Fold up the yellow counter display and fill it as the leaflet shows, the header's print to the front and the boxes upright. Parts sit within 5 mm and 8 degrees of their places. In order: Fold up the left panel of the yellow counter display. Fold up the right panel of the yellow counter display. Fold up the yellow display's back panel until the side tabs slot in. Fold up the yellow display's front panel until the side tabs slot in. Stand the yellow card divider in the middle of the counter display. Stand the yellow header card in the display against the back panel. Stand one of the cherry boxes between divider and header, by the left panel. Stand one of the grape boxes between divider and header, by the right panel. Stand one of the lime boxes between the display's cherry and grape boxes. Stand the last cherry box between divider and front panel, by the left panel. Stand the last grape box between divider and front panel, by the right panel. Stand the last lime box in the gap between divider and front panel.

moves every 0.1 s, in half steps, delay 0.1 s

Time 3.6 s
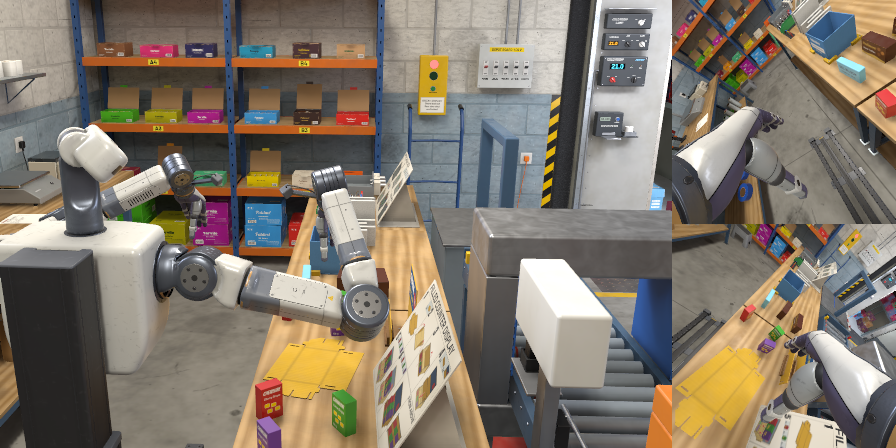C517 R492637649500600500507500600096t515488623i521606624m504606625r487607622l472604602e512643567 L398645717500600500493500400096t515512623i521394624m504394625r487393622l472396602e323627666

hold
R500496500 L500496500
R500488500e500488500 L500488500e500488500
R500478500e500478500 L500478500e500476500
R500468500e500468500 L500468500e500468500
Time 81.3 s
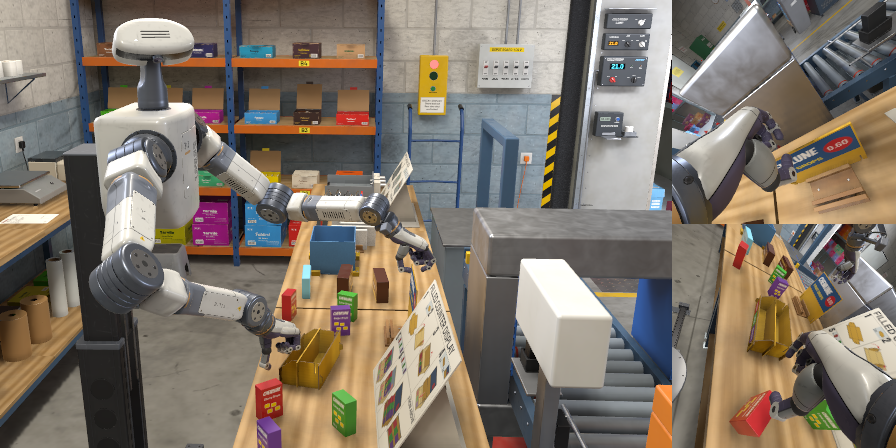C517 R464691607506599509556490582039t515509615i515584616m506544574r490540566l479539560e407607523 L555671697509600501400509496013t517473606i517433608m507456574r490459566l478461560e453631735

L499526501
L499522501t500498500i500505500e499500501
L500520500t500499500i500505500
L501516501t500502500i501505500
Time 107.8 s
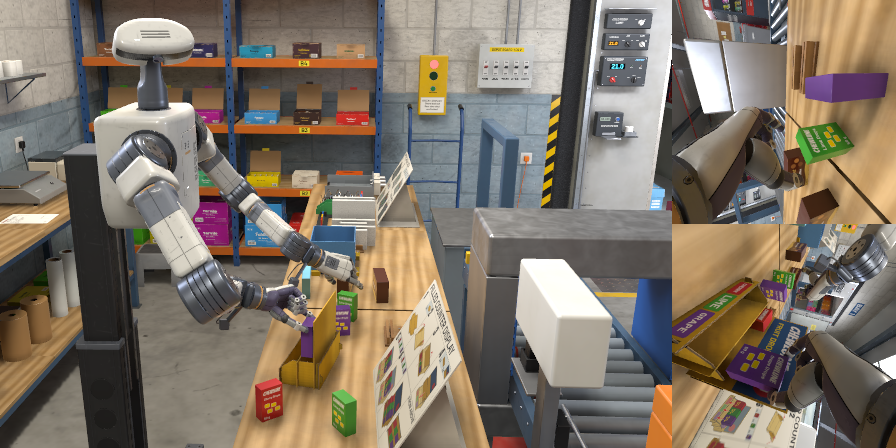C517 R480681637584550478525500597034t515512624i515578625m506545562r490542556l478542551e437623547 L507693728531569565410501543052t515499624i515408626m506456574r490459566l479461559e421632769

hold
hold
hold
R501520501500502500500 L500516500t500496500i500504500
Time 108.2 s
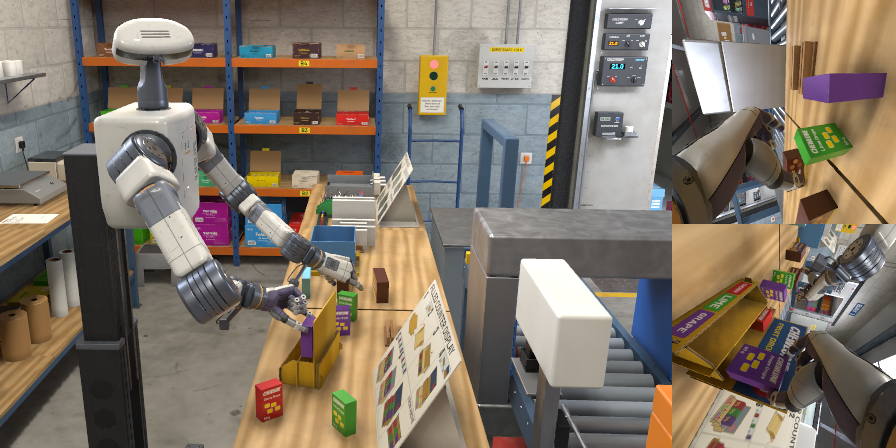C517 R480681637584550478525500597034t515512624i515578625m506545562r490542556l478542551e437623547 L507693728531569565410501543052t515499624i515408626m506456574r490459566l479461559e421632769

R504538504 L500530500
R503550503500502500500 L500534500t500496500i500504500
R500554500 L500528500t500496500i500504500
R499554499t501509499r500501500 Lt500496500i500504500
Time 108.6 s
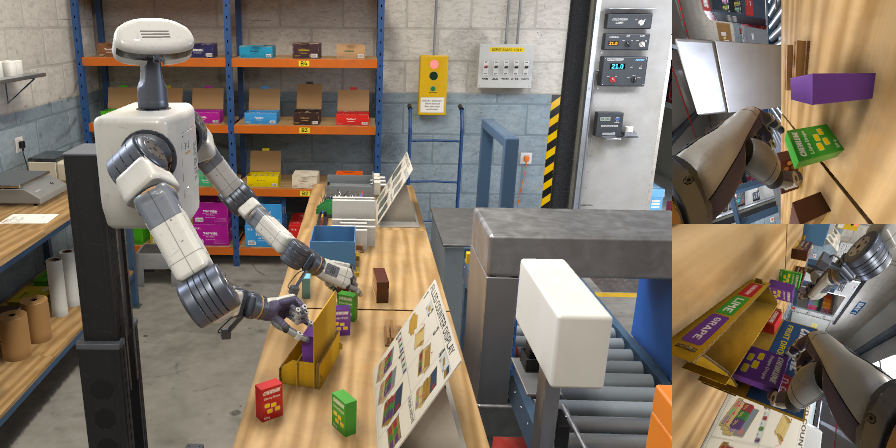C517 R481691637584550477527500596034t515512624i515578625m506545562r490542556l478542551e436627551 L507700728531569565410501543045t515494624i515413626m506456574r490459566l479461559e420634767

R500550497 Lt500496500i500505500
R499542499e500512514 L500500500t500496500i500505500
R499530499 Lt500496500i500505500
R501516499 Li499505500
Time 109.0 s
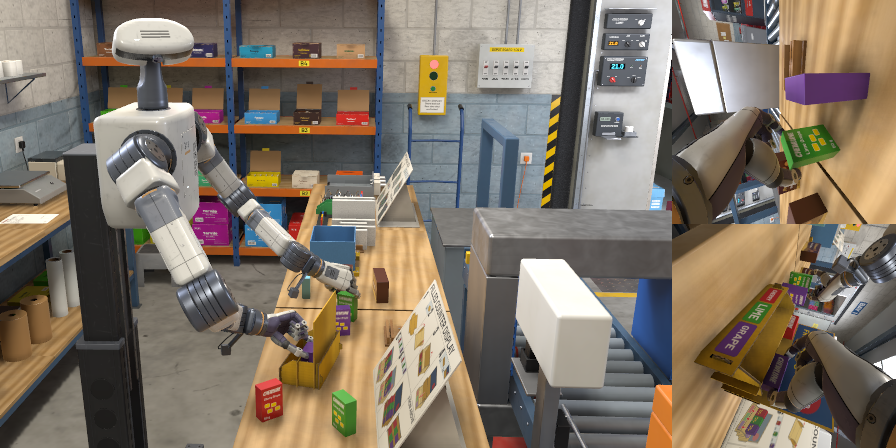C517 R481700637584550477527500596034t516513624i515578625m506545562r490543556l478542551e435630554 L507700728531569565410501543037t515490624i515418626m506456574r490459566l479461559e420635766

Lt500497500i500505500
Lt501500500i500501500
Lt501495500i501505500m500500499r500500499l500500499
Lt501492499i501508499m500500497r500500497l500500497
Lt500492499l501500497
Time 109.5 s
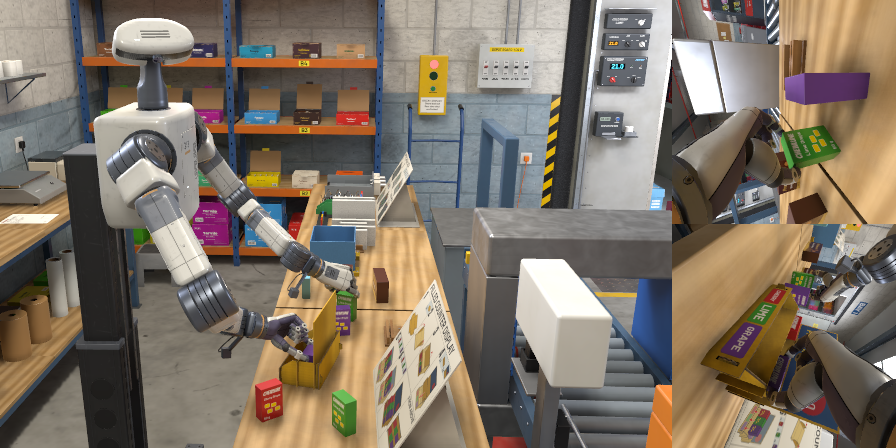C517 R481701637584550477526500596034t516513624i515578625m506545562r490543556l478542551e435631554 L507700728531569565410501543035t515488624i515421626m506456573r490459565l479461558e420635766

Lt500490499i501509499m500500497r500500497
Lm500500497r500500497l501499498
Lm500500497l500500498
Rt500505500i500495500 L499488499i500509499m500500497r500500497l500500498
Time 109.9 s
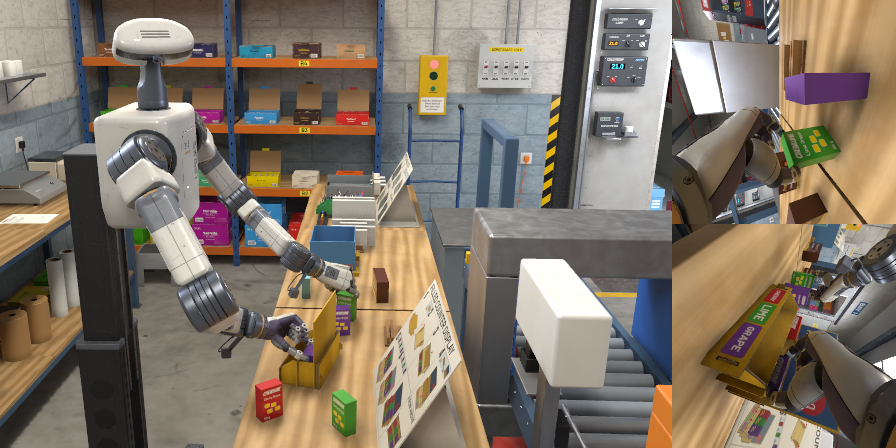C517 R481701637584550477526500596034t516513624i515578625m506545562r490543556l478542551e435631554 L507700728531569565410501543034t515488624i516422625m506456569r490460561l479460555e420635766

Rt500501500i500499500 L497460497m500500497r500500497l500500498
Rt500498500i500502500 L490438493500506500500
Rt500496500i500504500 L476428485501520501500m500500497r500499497l500499498e495460542
R496488501500502500500t500491500i500510500m500499502r500499502l500499501 L463422475501532501500e489448554
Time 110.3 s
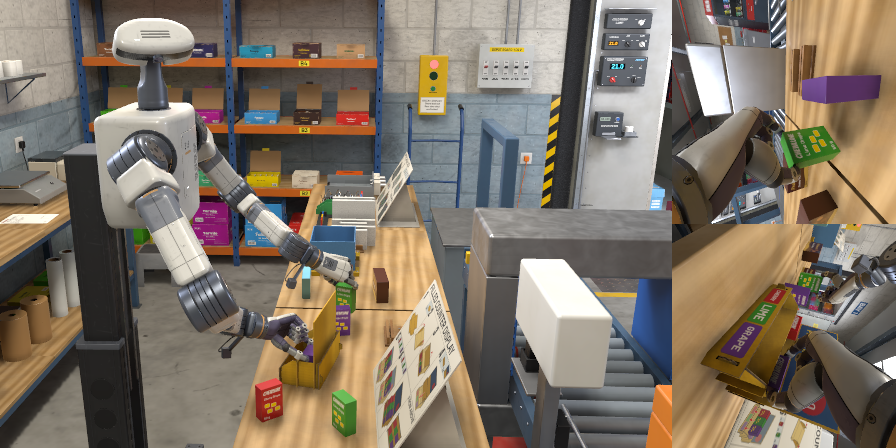C517 R481701636584550477526500596037t515511624i515581625m506545562r490543556l478542551e435631554 L504689726535569563413500549034t515488624i515422625m506456566r490459558l479460553e419630772

R487468504500504500500t500489500i500513500m500498506r500497503l500498504 L453414468500540500500m500500497l500499498e482440558
R476456499500512500500t500493500i500509500m500498507r500498506l501497504 L444414460500544500500e481438554
R463460484500524500500m500499507r500499504l501499505 L441420448500546500500m500499498r499499499l500499499e485442544
R454470461501536501500m500500506r500500503 L444436431500548500500
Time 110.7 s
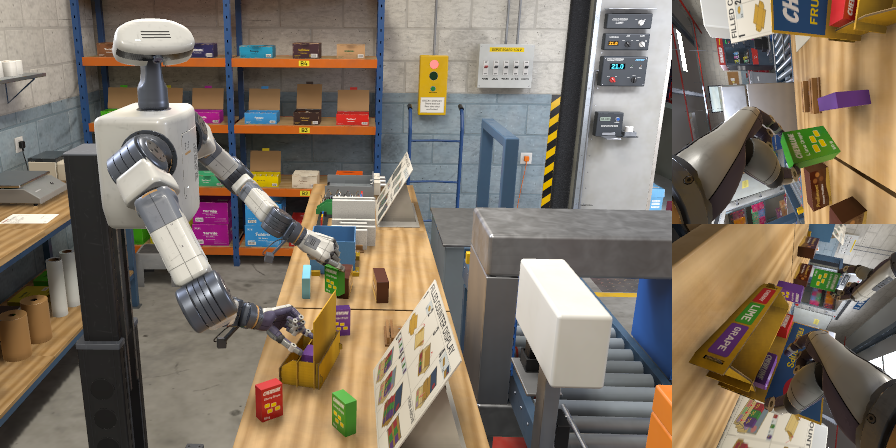C517 R476693635581550469535500593051t515501624i515592625m506543570r490540561l478539555e433631553 L494671717553569549432500574034t515488624i515422625m506456563r490459557l478459551e416617783

R457480430501542501500r500500502l500500503 L449460414500548500500
R462488410501542501500r500500502 L453482404500546500500
R465490401501542501500m500500501r500500502l500500502 L459494399500546500500
R466490406501542501500r500500502e463490469 L460500397500544500500
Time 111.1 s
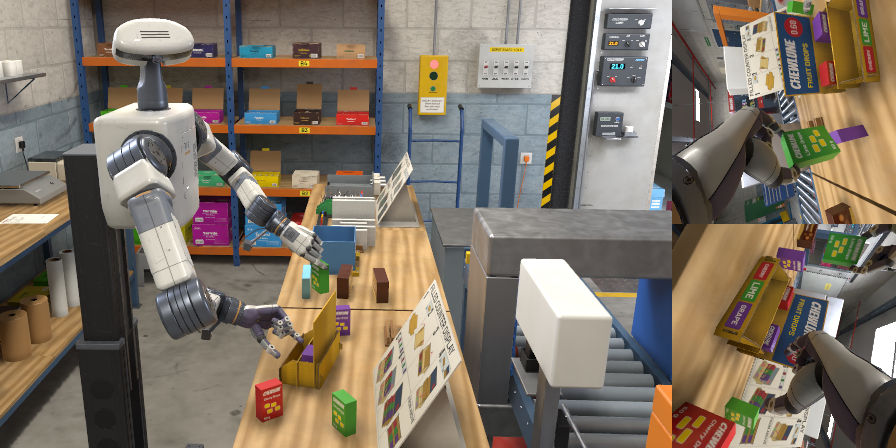C517 R467690617567552447562500578051t515501624i515592625m506543574r490540564l478539558e424632546 L484665697567569528462500592034t515488624i515422625m506455562r490458556l478458551e417617783

R468490413500540500500r500500502e470488474 L459502396499544501500
R472496425500534500500r500500502l501500501 L462504399499544501500
R478504439499528501500 L473508399500546500500
R485516458499520501500 L487518401500544500500e562514457
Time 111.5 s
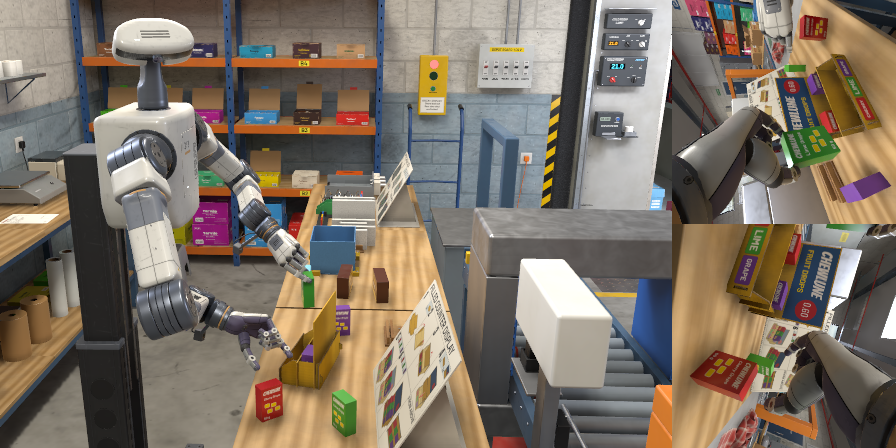C517 R460689599551553432580500560051t515501624i515592625m506543574r490540566l479540559e417629541 L476666673572569504494500600034t515488624i515422625m506455562r490458556l478458551e425623775

R494532477500510500500 L503526408499540501500
R498534490 L514530419499536501500
L523530436499530501500
R499504501 L526526456500520500500
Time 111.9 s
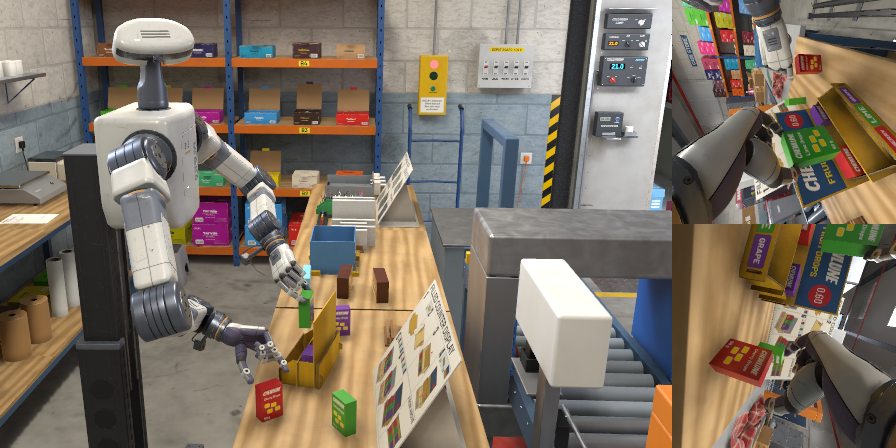C517 R459694596548553430583500556051t515501624i515592625m506543574r490540566l479540560e416631542 L479672655571569485521500598034t515488624i515422625m506455562r490458556l478458551e439624765

L531522474500510500500t499491499i501509499r500499499
L527516487
L517508494
L507504498
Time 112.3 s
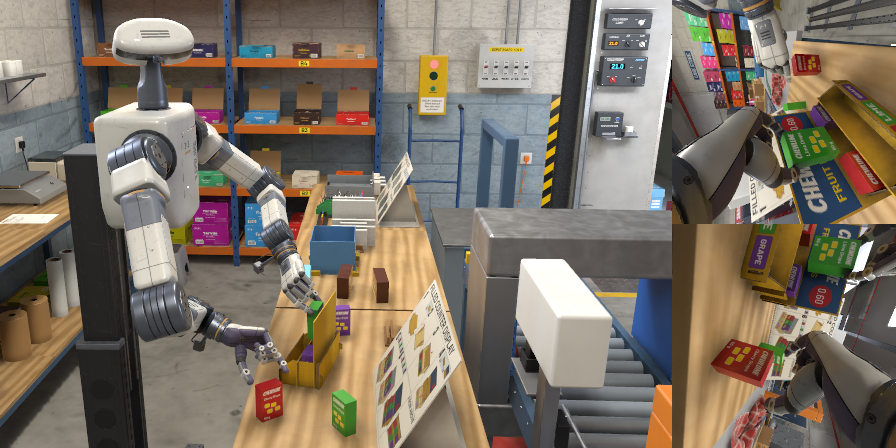C517 R459694596548553430583500556051t515501624i515592625m506543574r490540566l479540560e416631542 L484676650570569482525500597034t514488624i515422625m506455562r490457556l478458551e444623761

hold
hold
R500516500t500506500i500496500 L499518499499500501500
R500532500i500495500 L500540497497498500500
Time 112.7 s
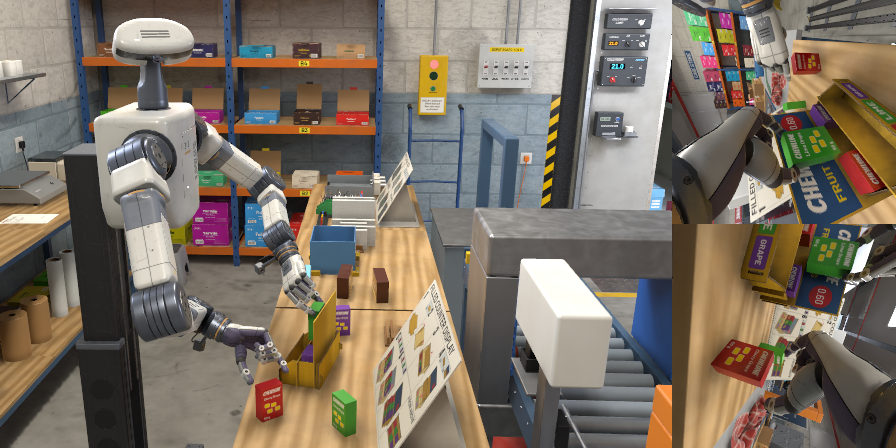C517 R459695596548553430583500556050t515502624i515592625m506543574r490540566l479540560e416631542 L484677650570569481525501597034t514488624i515422625m506455562r490457556l478458551e443624761

R499534501t500506500i500495500 L501554499497498500500
R500526500t500505500i500495500 L501556501
R501516501t500505500i500495500 L501556501
Rt500505500i500495500 L499554499
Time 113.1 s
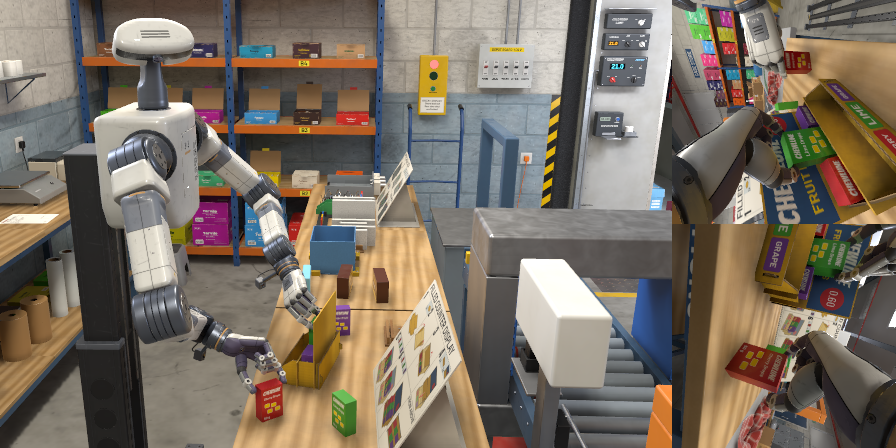C517 R459701596548553430583500556039t515509624i515585625m506543574r490540566l479540560e415633544 L485689650570569481524502597034t514488624i515422625m506455562r490457556l478458551e439630758

Rt500505500i500495500 L499544499
Ri500495500 L501532501
Rt500504500i500495500 L500516500
Rt500502500i501496500r500500499
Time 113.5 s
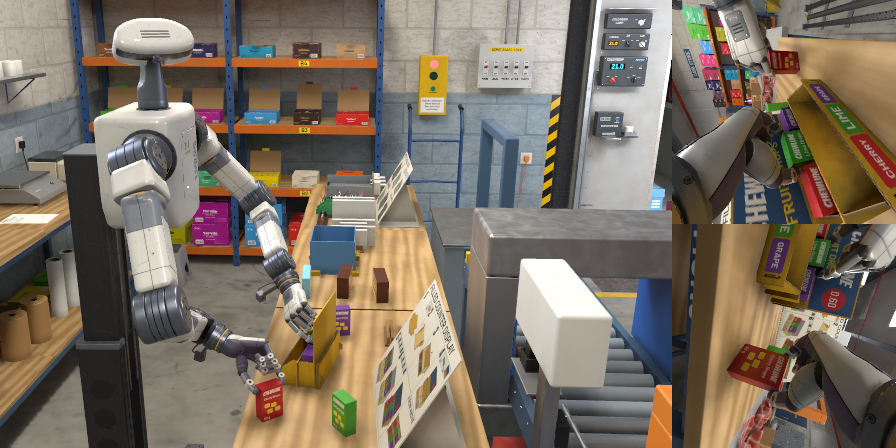C517 R459701596548553430583500556034t515512624i515581625m506543574r490540566l479540560e415633544 L485697650570569481524502597034t514488624i515422625m506455562r490457556l478458551e437634756

Rt500507500i501493500m500500497r500500497l500500498 L500500500
Rt500508499i501492499 Lt502491500
Rt500510499i500491499m500500497r500500497l501500497
Rm500500497r500500497
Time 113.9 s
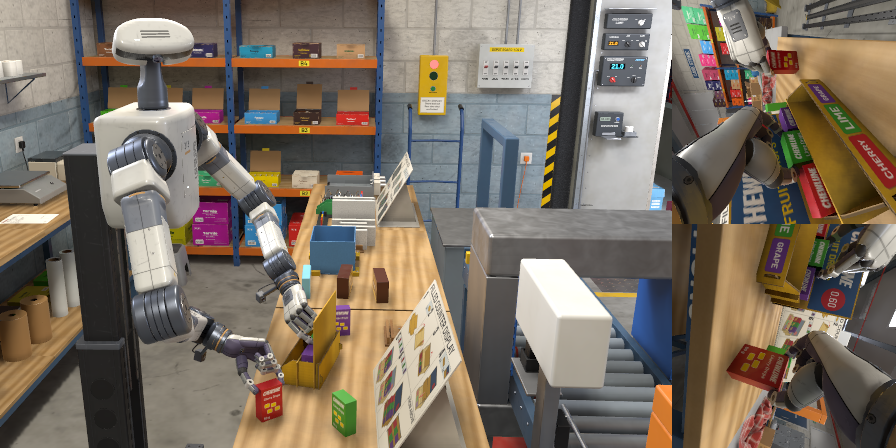C517 R459701596548553430583500556033t515513624i515579625m506543571r490540563l479540557e415633544 L485697650570569481524502597034t514488624i515422625m506455562r490457556l478458551e437634756

Rm500500497r500500497l501500498
Ri501491499m500500497r500500497l500500498
Rm500500497r500500497l500500498 Lt501493499i501507499
Lt500498500i500502500
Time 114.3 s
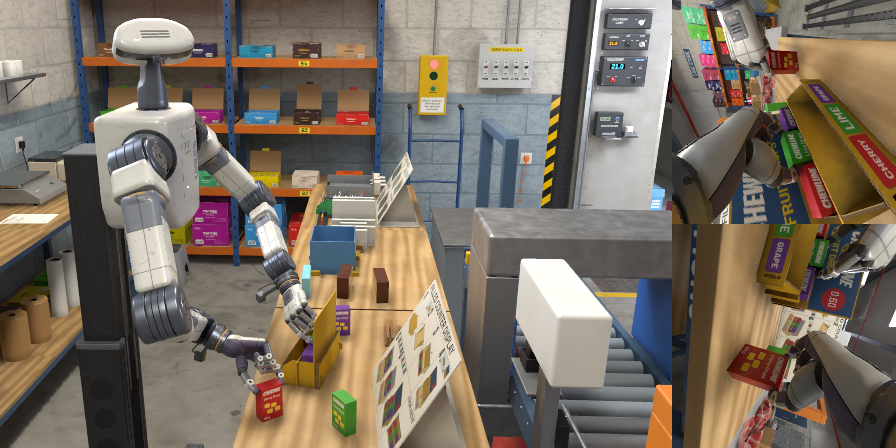C517 R459701596548553430583500556033t515513624i515579625m506543567r490540560l479540555e415633544 L485697650570569481524502597034t514488624i515422625m506455562r490457556l478458551e437634756

Rm500500497r500501497l500501498 Lt500501500i500499500
Lt500503500i500497500
Lt500505500i500495500
Rm500501498r499501499l500501498 Lt501513500i500486500m500501505r500501504l500502504
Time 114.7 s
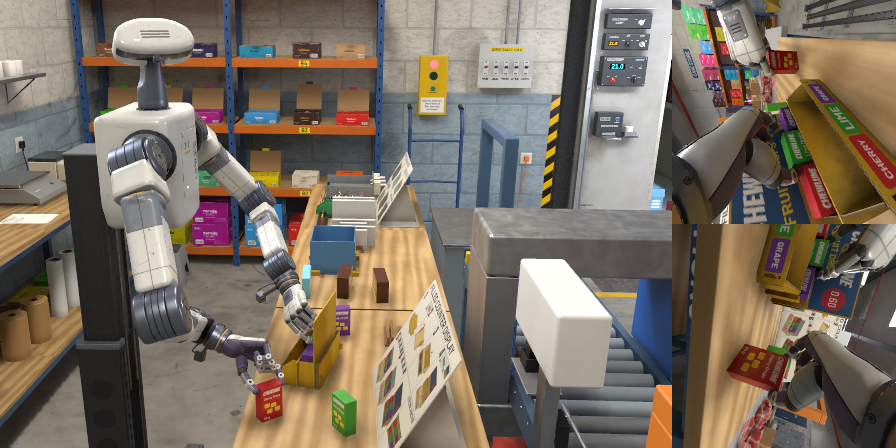C517 R459701596548553430583500556033t515513624i515579625m506543564r491541557l479541553e415633544 L485697650570569481524502597039t514490624i515419625m506455562r490457556l478458551e437634756

Li500489500m500502507r500501503l500501503
Lt501506500m500501508r500502507l501502506
Rt501509499m500501499r500501499 Li500499500m500500506r500501504l501500503
Lm500500505l500500503
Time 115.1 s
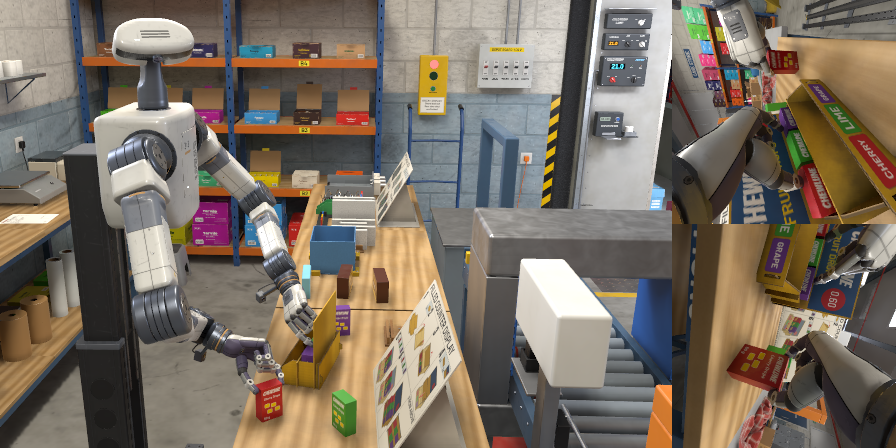C517 R459701596548553430583500556033t515513624i515579625m506545563r490542557l478541551e415633544 L485697650570569481524502597053t514501624i515408625m506457571r490459562l479460556e437634756

L497496500t501499500r500500502l500500502
L493478502499496501500m500500502r500500502
L486462503496488504500t501498500r500500502
L473462507493476510500t500499500r500500502l501500501
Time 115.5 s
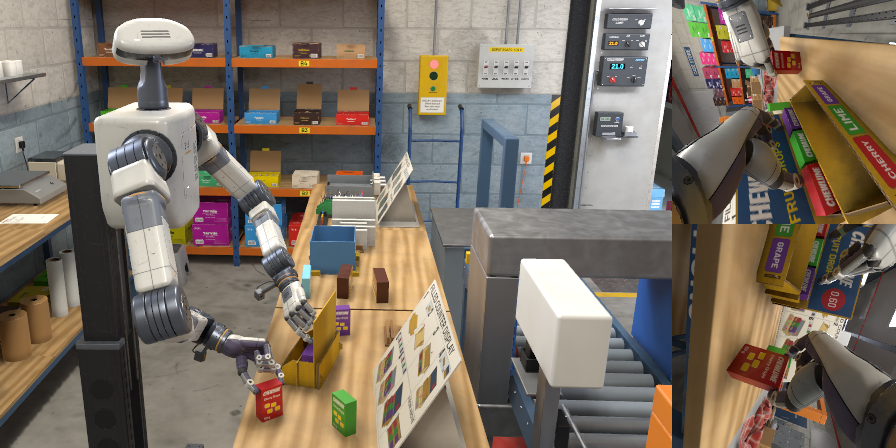C517 R459701596548553430583500556034t515513624i515579625m506545562r490542556l478541551e415633544 L483692651570570483520503598052t515499624i515408626m506457574r490459564l478460558e435634757

L468468516489466514500
L469478534485456516500
L477486553483448517500l500501501e407530515
L485492561485446519500e413520515
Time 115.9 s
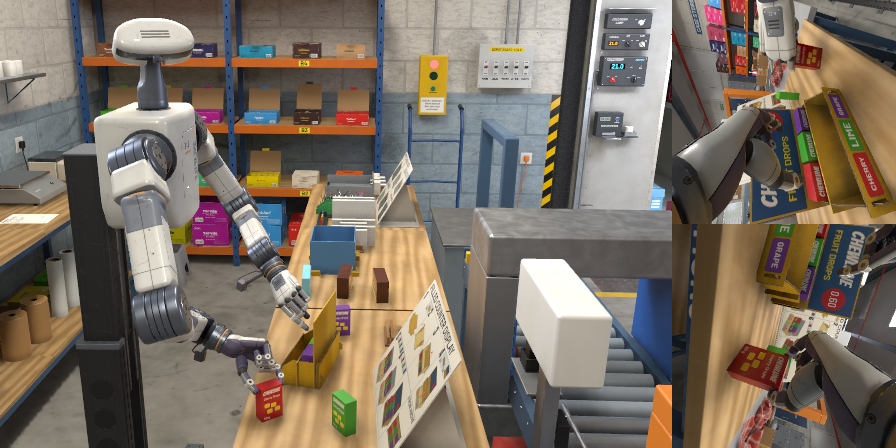C517 R459701596548553430583500556034t516513624i515579625m506545562r490542556l478541551e415633544 L476688658564577496489514598051t515499624i515408626m506457574r490459566l479461559e418640760

R500496500 L494494564485448519500
R499474504 L506496562485448519500
R499448516500498500500 L518498562485448519500
R496440544500488500500e516496501 L526498562483448520500
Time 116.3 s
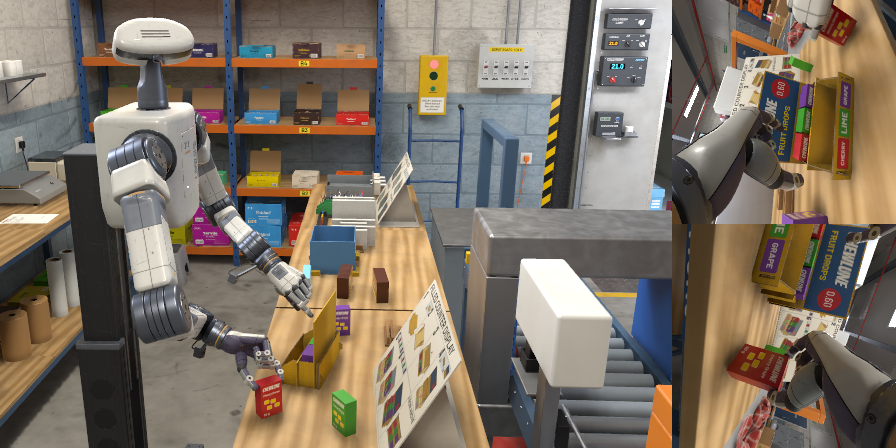C517 R458696598548553430582500557034t516513624i515579625m506545562r490542556l478541551e415632543 L477687672550586509450521584051t515499624i515408626m506457574r490459566l478461560e404642762

R492444574500478500500e523508517 L529498562483448520500
R489450592500472500500e524518529 L532498565485448519500
R489452598500470500500e525522538 L535498565485448519500
R489454601500470500500e527522543 L535500562485446519500
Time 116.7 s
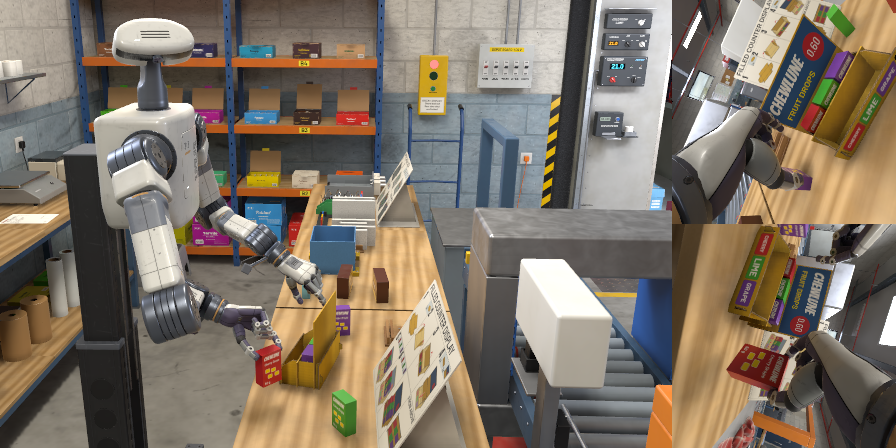C517 R457684616560553441570500571034t516513624i515579625m506545562r490542556l478541551e420635549 L483687686532594514419520555051t515499624i515408626m506457574r490459566l478461560e399644761

R494458600500470500500 L536500560485448519500
R504466602500470500500 L542498555485448519500
R517478603500470500500 L550498546485450519500
R532492601500470500500 L553500535486454517500
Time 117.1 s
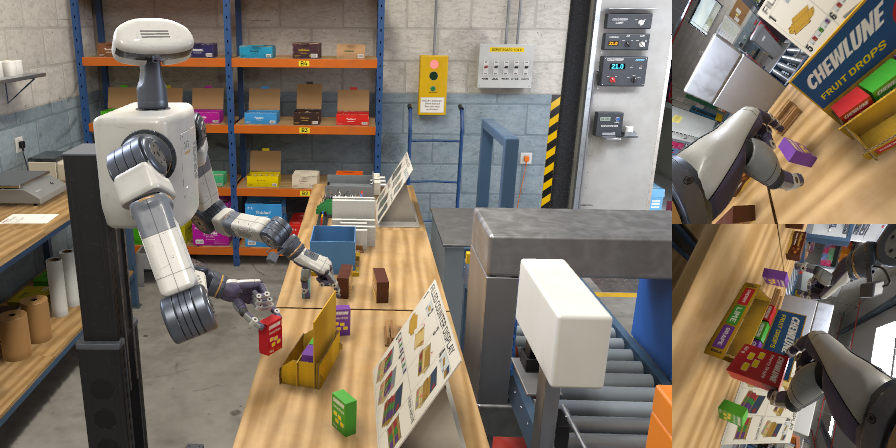C517 R458677639572553455553500585034t516513624i515579625m506545562r490542556l478541551e427640560 L491687698513599511402511518051t515499624i515408626m506457574r490459566l478461560e401647755

R541502598500470500500e552500553 L551500528487458516500
R545504594500470500500e554494550 L543504519489464514500
R542506583501474501500e544492543 L530510512492472511500
R541508570501478501500e537490533 L519526510496484504500
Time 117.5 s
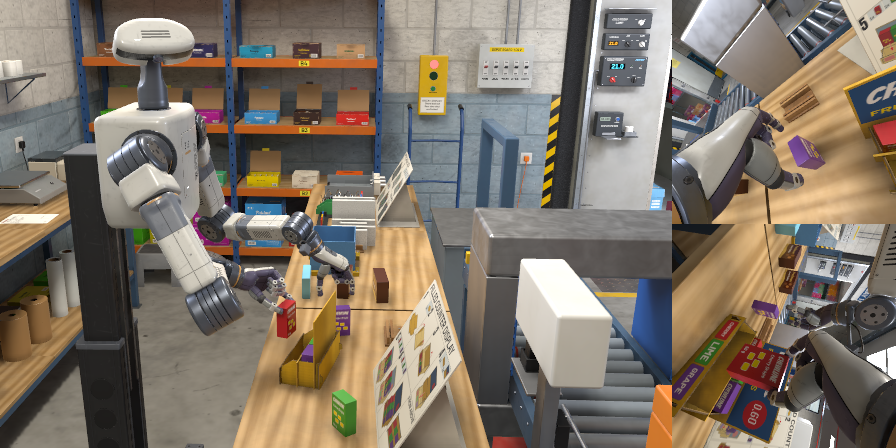C517 R467678660580553471534501594034t516513624i515579625m506545562r490542556l478541551e438640571 L500688702500600504401501490051t515499624i515408626m506457574r490459566l478461560e408650747

R542510555501480499500e533486524 L513538507500494500500
R540514528 L506528503
R537516505501496501500 L503510500
R524512495
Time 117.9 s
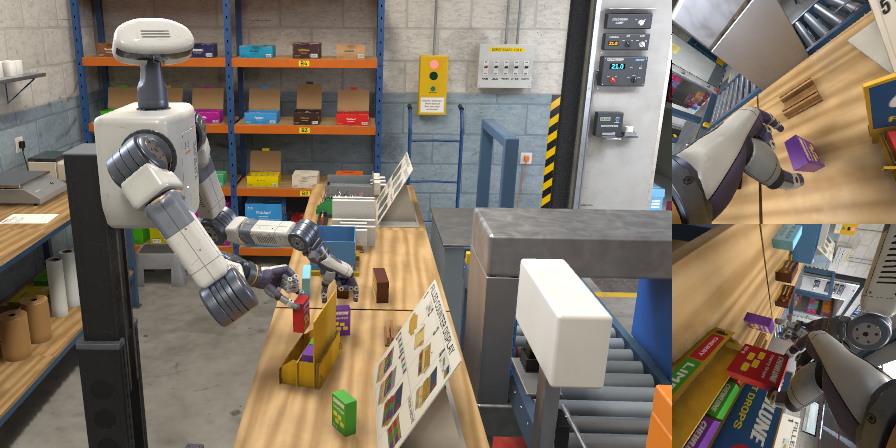C517 R476681668582553478525500597034t516513624i515579625m506545562r490542556l478541551e443637574 L502693703500600504401500487051t515499624i515408626m506457574r490459566l478461560e408651745

R510504496
hold
hold
hold
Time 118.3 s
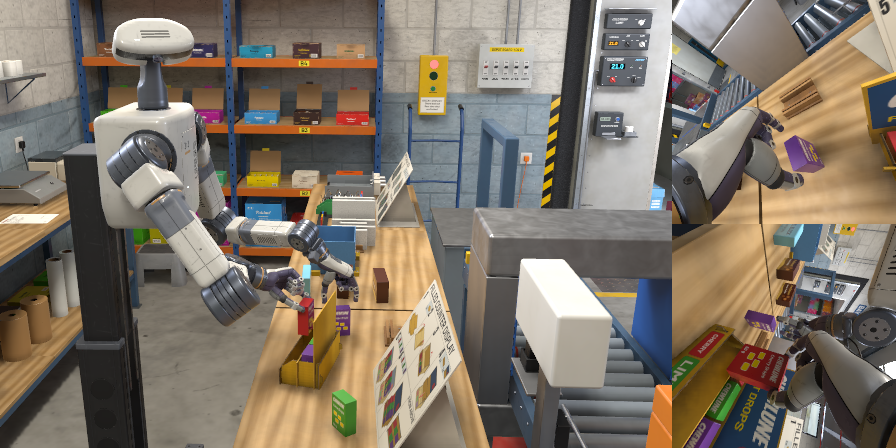C517 R477681667582553479525500597034t516513624i515579625m506545562r490542556l478541551e443637574 L502693703500600504401501487051t515499624i515408626m506457574r490459566l478461560e408651745

hold
R503520500t499509499r500501500 L499516499t500495500i500504500
R504540501 L499530499
R501550501500498500500 L499534499499500501500i500504500
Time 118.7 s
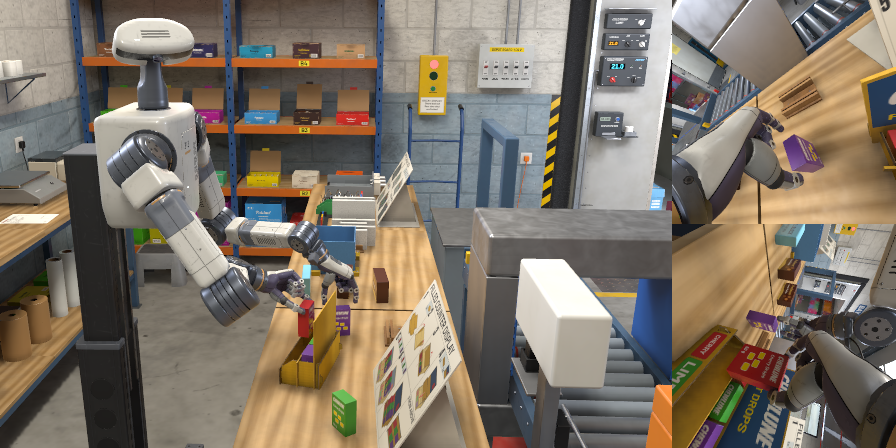C517 R478685667582553478525500597034t515513624i515579625m506545562r490543556l478541551e442638575 L501697703500600504401500487047t515495624i515411626m506457574r490459566l478461560e408651745

R500552503 L500528500t500496500i500504500
R500552503 L500516500t500496500i500504500
R500550503 Lt500496500i500504500
R501540501 Lt500496500i500504500
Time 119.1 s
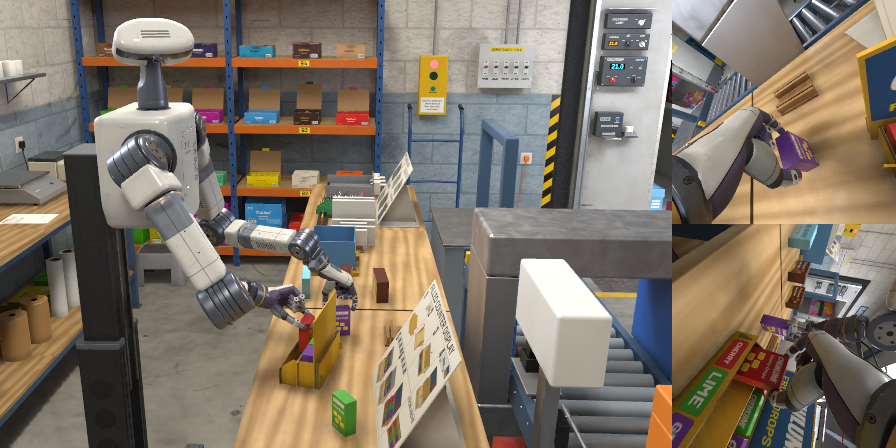C517 R478696668582553479525500597034t515513624i515579625m506545562r490543556l478541551e440641577 L501700703499600503401500487040t515491624i515415626m506457574r490459566l478461560e407652744

R500530500 Lt500496500i500504500
R500516500 Lt500496500i500504500
Lt500497500i500505500
Lt500501500i500499500
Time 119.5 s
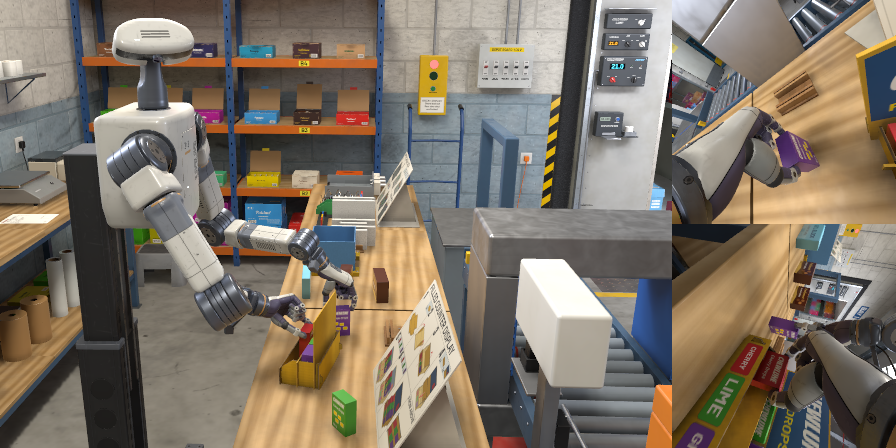C517 R478701668582553479525500597034t515513624i515579625m506545562r490543556l478541551e438642578 L501700703499600503401500487035t515488624i515419626m506457574r490459566l478461560e407652744

Lt500497500i500504500
Lt500492499i500508499m500500497r500500497l501500498
hold
Rt502509499 Lt501491499i501509499m500500497r500500497l501499497
Lt500490499i501509499m500500497r500500497l501499497
L500500500m500500497
Rt500507500i500494500 L500496500m500500497r500500497l500500498
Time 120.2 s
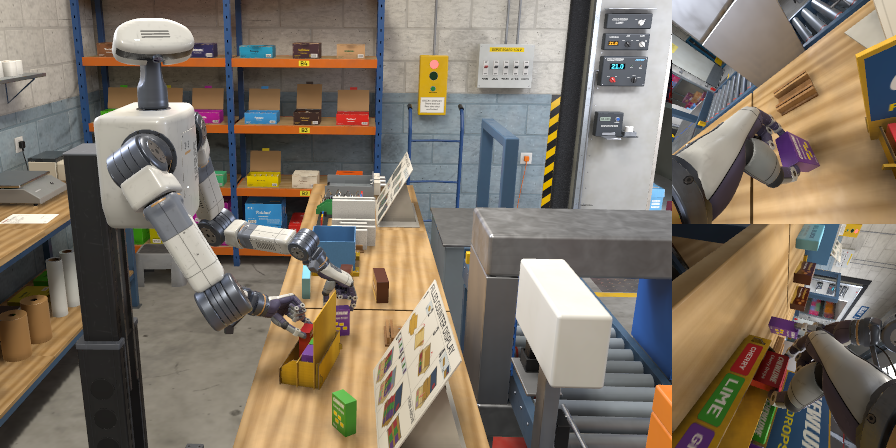C517 R478701668582553479525500597034t516513624i515579625m506545562r490543556l478541551e438642578 L501700703499600503401500487033t515486624i515421625m506456569r490459561l479460556e407652744

Rt500502500i500498500 L496470499m500500497r500500497l500500498e504494513
Rt500499500i500501500 L491444497500504500500
Rt500497500i500503500 L484438493500518500500m500500497r500499497l500499498
R497494503t500495500i500505500 L474440489500534500500
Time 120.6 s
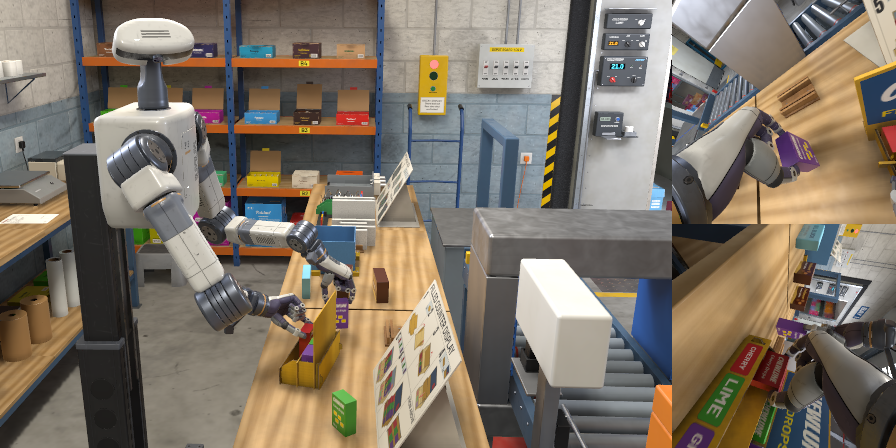C517 R478701668582553479524500597037t515511624i515581625m506545562r490543556l478541551e438642578 L499691702500600503400500493032t515486624i515421625m506456566r490459558l479460553e408650748

R485472504500498500500t500488500i500512500m500499505r500498503l500500503 L462438482500546500500t501491499m500500497l500499498
R473452499500492500500t500491500i500510500m500498507r500497504l500499503 L454432478500554500500
R467456459499484501500m500498508r500498507l501498506 L449432472500558500500m500499498r500499499l500499499
R471472416500476500500t500499500m500500506l500499504e504446395 L449440464500558500500
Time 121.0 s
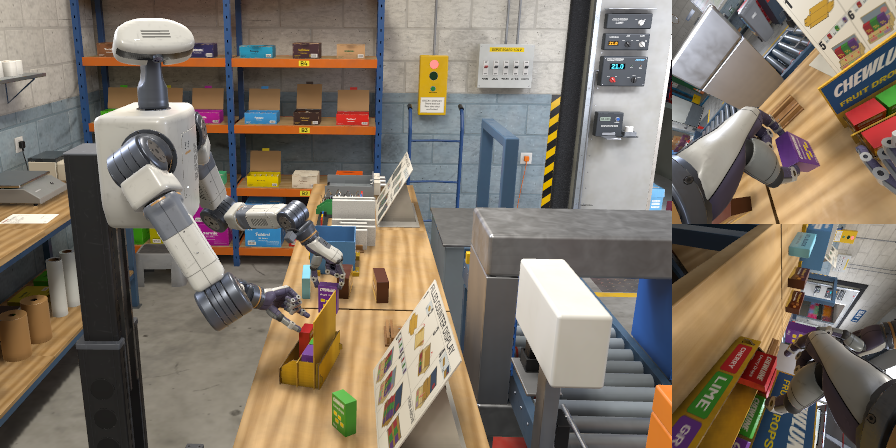C517 R473693666583553484518500598051t515501624i515592626m506543569r490540560l478540554e439639571 L490677698502600504405500531032t515486624i515421625m506456563r490459557l478459552e408642761

R479486387500472500500m500500505r500500504l500500503 L450456448499558501500
R487492376500472500500l500500502 L451470438500558503500
R491494374500474500500m500500502r500500502 L452482431500558503500
R493494376500474500500r500500502 L452492426499558501500
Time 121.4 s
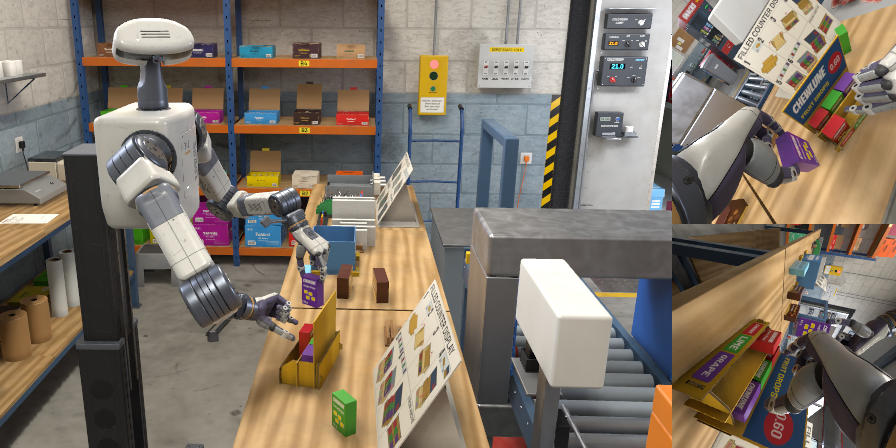C517 R469690641585553502498500600051t515501624i515592626m506543574r490540564l478540558e435622544 L479670685502600503427499568033t515486624i515421625m506455562r490458556l478458551e413638766

R501494381500474500500l500500501 L452498423497556500500
R511496385500476500500 L455500423500554500500
R528498399500478500500e470428451 L461502428500550500500
R547496412500478500500l501499501e501434473 L465502435499546501500
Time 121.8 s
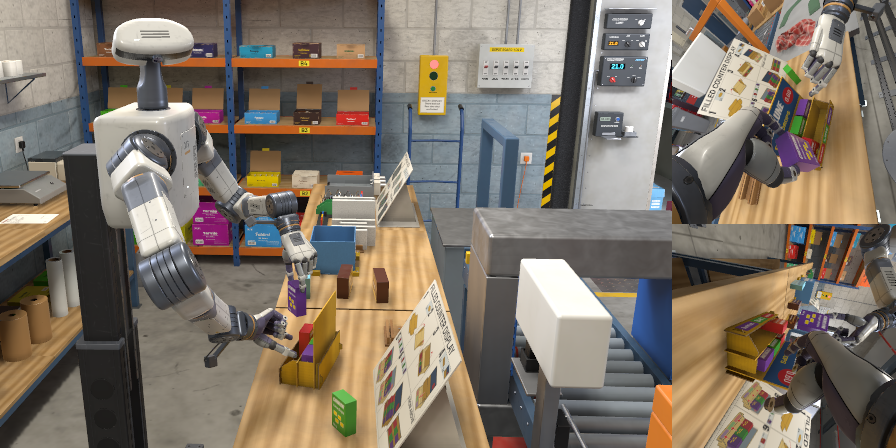C517 R471689617583553517480500598051t515501624i515592626m506543574r490540566l478540559e424604528 L470670669504600502460500592033t515486624i515421625m506455562r490458556l478458551e421639761

R560496419500478500500e525438488 L469504437499546501500
R568496418500478500500 L478510431499550501500
R575494417501476501500e547450509 L485518427500550500500
R578496414501474501500e538466512 L493522429500548500500
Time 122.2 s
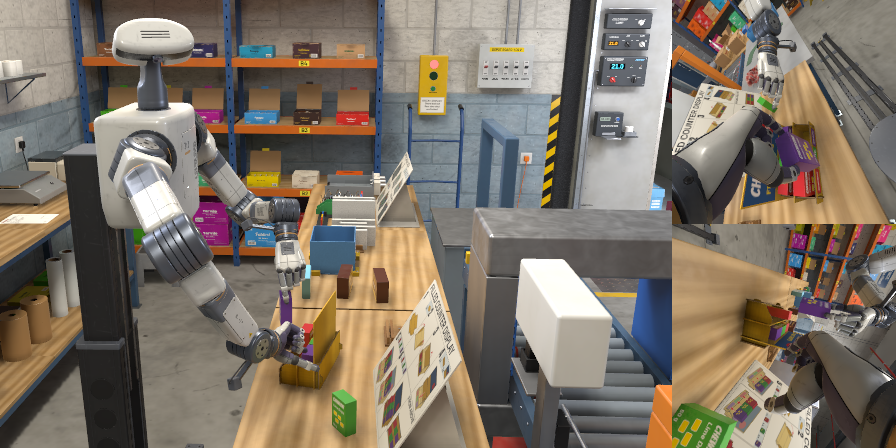C517 R486688599579552531464500593051t515501624i515592626m506543574r490540566l479539560e432592527 L464672654504600501495500600033t515486624i515421625m506455562r490458556l478458551e431641750

R575496414500474503500e533486515 L501524434500544500500
R563502427499478501500e530504518 L511524446499536501500
R552510441499482501500e523520519 L518522459499528501500
R531526466e513536518 L527522473500516500500
